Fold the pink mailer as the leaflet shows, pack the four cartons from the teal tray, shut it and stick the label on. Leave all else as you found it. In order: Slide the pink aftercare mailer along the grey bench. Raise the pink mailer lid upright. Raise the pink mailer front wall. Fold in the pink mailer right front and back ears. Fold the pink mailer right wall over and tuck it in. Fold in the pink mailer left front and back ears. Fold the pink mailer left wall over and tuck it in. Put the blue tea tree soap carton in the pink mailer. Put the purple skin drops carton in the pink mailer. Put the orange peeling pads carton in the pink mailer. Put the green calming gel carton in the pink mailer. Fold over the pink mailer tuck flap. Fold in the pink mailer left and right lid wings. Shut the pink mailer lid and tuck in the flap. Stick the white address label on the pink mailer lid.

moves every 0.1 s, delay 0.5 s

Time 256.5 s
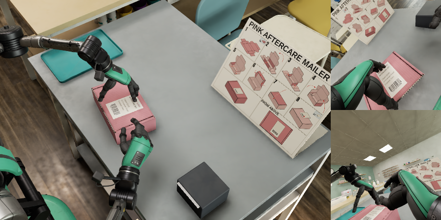C551 R471722414471518594569436533015t515525624i515568625m506543574r490540566l479539559e448692291 L457741456480597486405477477096t515512623i521394624m504394626r487393622l472395602e366705490

L484490492
L473496486
L479506489
L491512496
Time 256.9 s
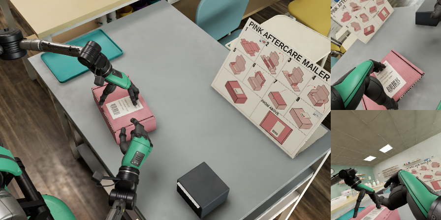C551 R471722413471518594569436533015t515525624i515568625m506543574r490540566l479539559e448692291 L457743455481597487405479477096t515512623i521394624m504394625r487393622l472395602e365706490

L499510500
L500503500
L498496499
L495490498
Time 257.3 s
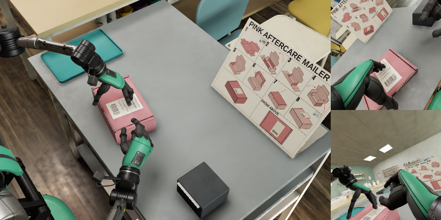C551 R471722414471518594569436533015t515525624i515568625m506543574r490540566l479539559e448692291 L449741452481597486405478477096t515512623i521394624m504393625r487393622l472395602e361705493

L483490492
L472497486
L478507488
L491513495
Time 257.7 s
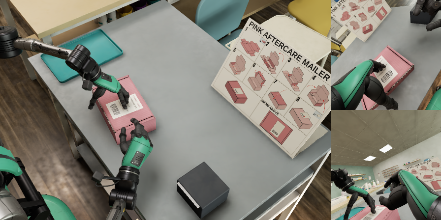C551 R471722414471518594569436533015t515525624i515568625m506543574r490540566l479539559e448692291 L448743451481597487405478477096t515512623i521394624m504394625r487393622l472395602e360706493

L499509499
hold
L500503500
hold
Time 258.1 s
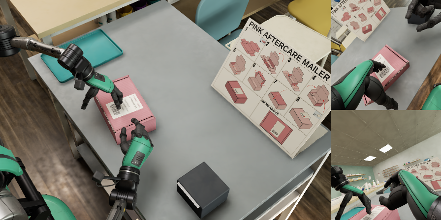C551 R471722414471518594569436533015t515525624i515568625m506543574r490540566l479539559e448692291 L442741448481597486405478477096t515512623i521394624m504393625r487393622l472395602e357706495

hold
hold
hold
hold
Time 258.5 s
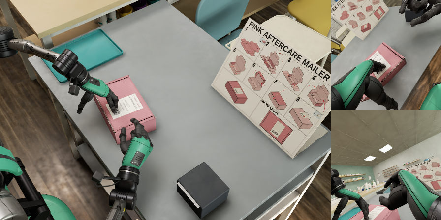C551 R471722414471518594569436533015t515525624i515568625m506543574r490540566l479539559e448692291 L439743446481597487405478477096t515512623i521394624m504394625r487393622l472395602e356708495

Lm501499501
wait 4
Lm500498500
hold
hold
hold
L501496501e502494501
L504490503
L517490509
L528496514m500501500
L522503511
L509507504
L501508501
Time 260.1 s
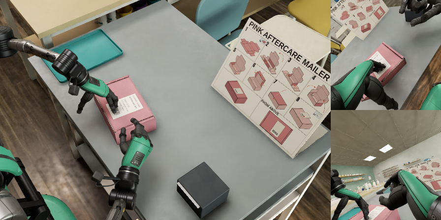C551 R471722414471518594569436533015t515525624i515568625m506543574r490540566l479539559e448692291 L440742447481597486405478477096t515512623i521394624m504393625r487393622l472395602e356706495

L499508500
hold
L499505500
hold
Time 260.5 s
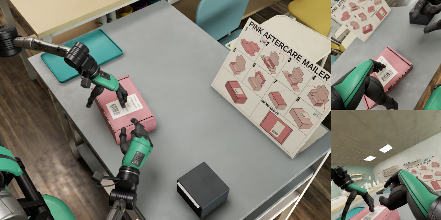C551 R472722414471518594569436533015t515525624i515568625m506543574r490540566l479539559e448692291 L448742451480597486405477477096t515512623i521394624m504393625r487393622l472395602e361706493

hold
hold
L499504500
hold
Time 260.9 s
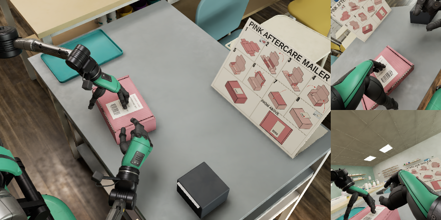C551 R471722413471518594569436533015t515525624i515568625m506543574r490540566l479539559e448692291 L448743451481597487405479477096t515512623i521394624m504394625r487393622l472395602e360706493

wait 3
Lm499498500
R501499498t500495500i500505500 L499497501
R503495491t500489500i500511500 L497479502m499498501
R504491485t500485500i500516500 L492463509
R504489483t500483500i500517500 L481460524m500501500
R504490483t500482500i500517500 L470466537e468483517
R504490483t500482500i500516500 L465470545
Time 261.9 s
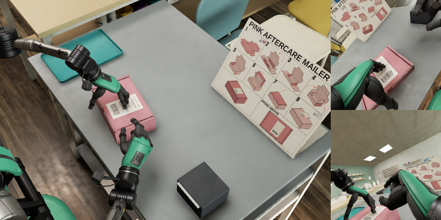C551 R471722413471518594569436533016t515525624i515568625m506543574r490540566l479539559e448692291 L448743451482597487405479477096t515512623i521394624m504394625r487393622l472395602e360706493

R503491486t500484498i500515498 L464472548
Rt500490498 L464473548
R501499498 L470477540
L484487521
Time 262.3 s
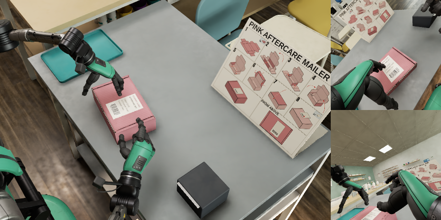C551 R474718406471518594569436533048t515504625i515591626m506543574r490540566l479539559e443688287 L441728461481597486405478477096t515512623i521394624m503393625r487393622l472395602e353700498

L495496506
hold
R500500500
hold
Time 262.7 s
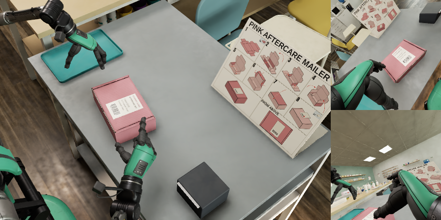C551 R474716403471518594569436533069t515489623i515603625m506543574r490540566l479539559e441686284 L428717478481597486405478477096t515512623i521394624m503393625r487393622l472395602e340696502

L500500500
hold
hold
hold
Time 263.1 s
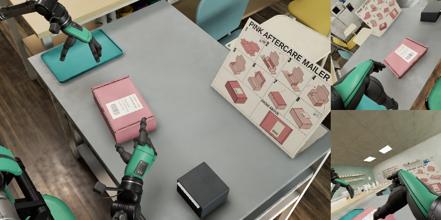C551 R475716402471518594569436533071t515488623i515603625m506543574r490540566l479539559e441686284 L425716481480597486405477477096t515512623i521394624m503393625r487393622l472395602e335695503

hold
hold
hold
hold
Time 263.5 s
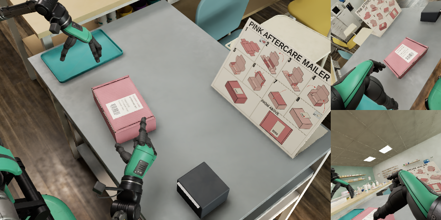C551 R474716403471518594569436533071t515488623i515603625m506543574r490540566l479539559e441686284 L425716482480597486405477477096t515512623i521394624m503393625r487393622l472395602e335695503

hold
hold
hold
hold
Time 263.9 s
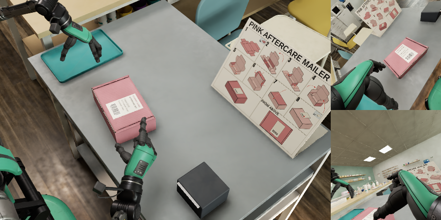C551 R474716403471518594569436533071t515488623i515603625m506543574r490540566l479539559e441686284 L425716482480597486405477477096t515512623i521394624m503393625r487393622l472395602e335695503

hold
hold
hold
hold
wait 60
done
